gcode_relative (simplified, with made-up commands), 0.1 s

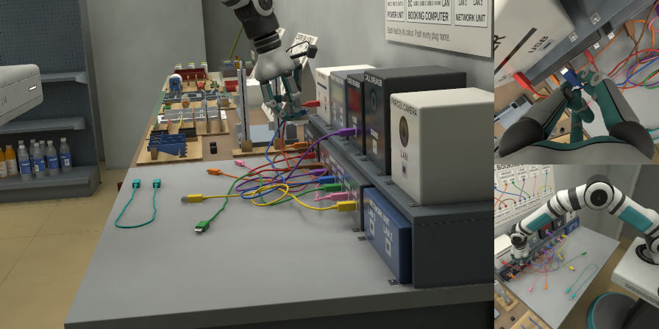R 681 362 134, 30 0 -96, -96 -2 -30, 30, tips 0 28 100, 15 -5 149, 12 17 147, -12 17 147, -14 -4 149. Base. Camera 515 -1166 379, 3 97 -23, 100 -5 -7

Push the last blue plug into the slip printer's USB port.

G91 G1 X5.1 Y-0.2 Z-0.3 A0.0 B-0.2 C-1.0 S29.8
